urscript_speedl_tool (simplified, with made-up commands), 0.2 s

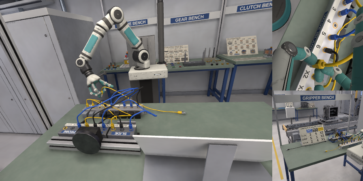R -281 350 782, 44 85 -30, -55 -1 -84, 11, tips 0 -15 133, 100 -32 140, 7 10 131, -5 12 132, -90 -29 145. Base. Camera 473, -4 41 91, 99 11 0

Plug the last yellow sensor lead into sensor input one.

speedl(in_tool([0.000, 0.127, 0.047, -0.08, 0.17, 0.18]), a=5)
rq_move(254)
set_thumb([0.000, 0.000, 0.000])
set_index([0.000, 0.000, 0.000])
set_middle([0.000, 0.000, 0.000])
set_ring([0.000, 0.000, 0.000])
set_little([0.000, 0.000, 0.000])
set_base([0.000, 0.000, 0.00])
